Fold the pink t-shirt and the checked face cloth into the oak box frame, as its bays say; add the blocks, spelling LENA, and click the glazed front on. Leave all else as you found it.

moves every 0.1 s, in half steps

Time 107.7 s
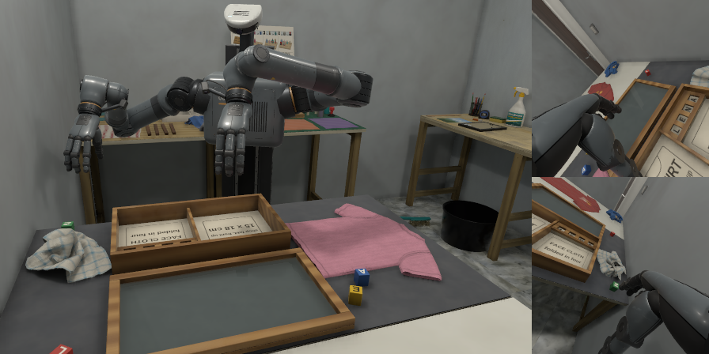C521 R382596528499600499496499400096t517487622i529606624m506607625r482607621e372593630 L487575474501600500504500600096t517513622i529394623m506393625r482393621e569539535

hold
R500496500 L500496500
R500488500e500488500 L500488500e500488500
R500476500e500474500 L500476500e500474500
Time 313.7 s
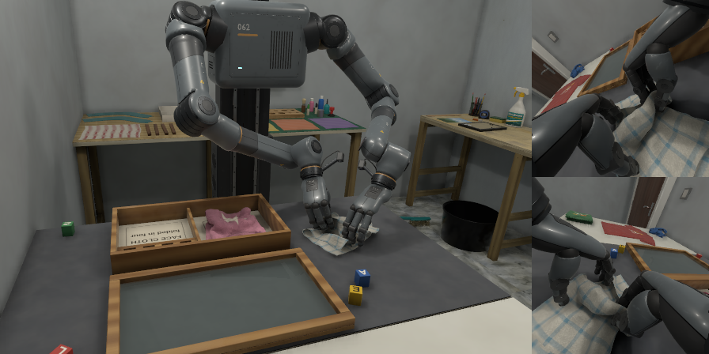C521 R555627500536593492476501403000t517534624i524551625m506551625r487548621e464553501 L573629493495600501566502575074t517499623i528409625m506408625r483408621e607553592

hold
hold
hold
L500506500
L500514500
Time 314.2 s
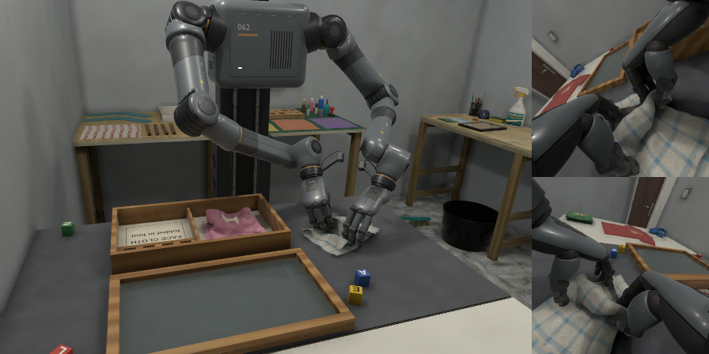C521 R555627500536593492476501403000t517534624i524551625m506551625r487548621e464553501 L573630493495600501566503575074t517499623i528409625m506408625r483408621e606553591

L500516500
L500514500
L498508499
L499506502
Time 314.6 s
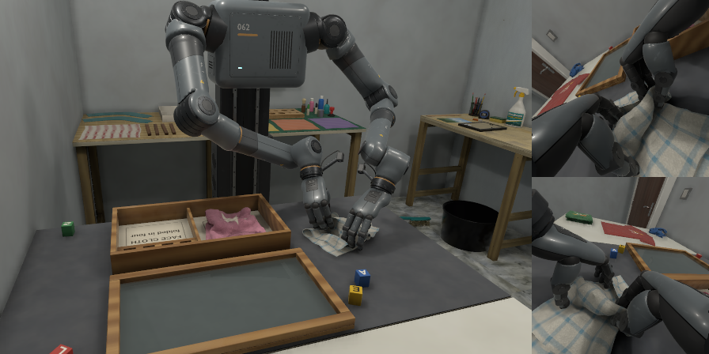C521 R555627500536593491476500403000t517534624i524551625m506551625r487548621e464553501 L573631492495600501566502575074t517499623i528409625m506408625r483408621e606554591

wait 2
Lt500495500i500503500m500503500r500502500
Lt500493500i500505500m500505500r500505500
hold
Lt500493500i500505500m500505500r500505500
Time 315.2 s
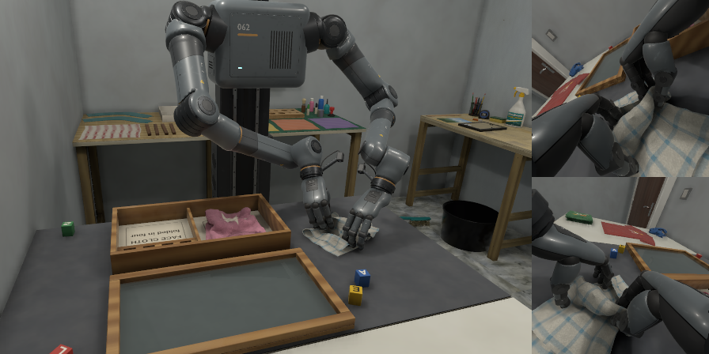C521 R555627500536593491476500403000t517534624i524551625m506551625r487548621e464553501 L573631493496600501566502575068t517497623i527413625m506412625r484412621e606554591

Lt500493500i500505500m500505500r500505500
Lt500493501i500505500m500505500r500505500
Lt500493501i500505500m500505500r500505500
Li500505500m500505500r500505500
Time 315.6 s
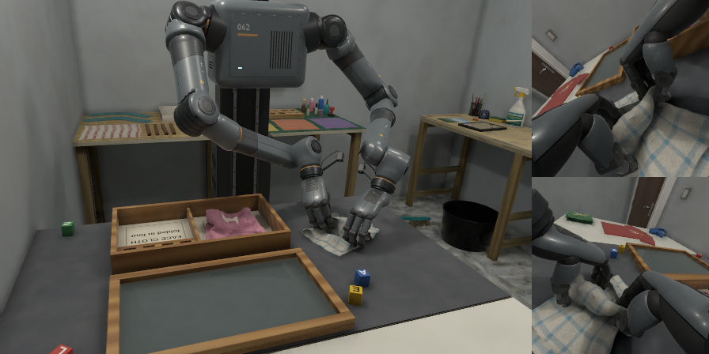C521 R555627500536593491476500403000t517534624i524551625m506551625r487548621e464553501 L573631493496600501566502575060t517494624i527418625m506417625r484418621e606554591

Li500505500m500505500r500505500
Lt500495500i500505500m500505500r500505500
Li500505500m500505500r500505500
Li500505500m500505500r500505500
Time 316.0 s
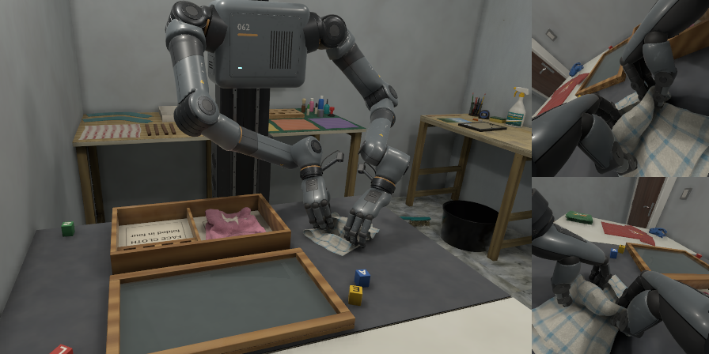C521 R555627500536593491476500403000t517534624i524551625m506551625r487548621e464553501 L573631493496600501566502575054t517493624i526424625m506423625r485423621e606554591

Lt500495500i500505500m500505500r500505500
Lt500494500i500505500m500505500r500505500
Lt500494500i500505500m500505500r500505500
Lt500493500i500505500m500505500r500505500
